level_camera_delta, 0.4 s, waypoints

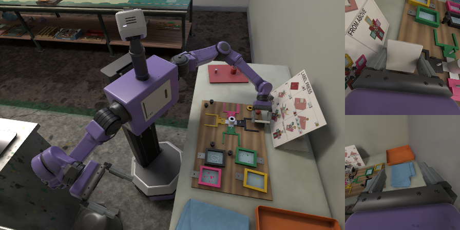R -176 554 171, 88 36 -31, -32 -3 -95, 94. L 477 943 700, -14 57 -81, -99 0 17, 77. Base. Camera 986, -4 77 63, 100 5 0

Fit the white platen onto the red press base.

R500500500 L498474496516507496490 B500500500
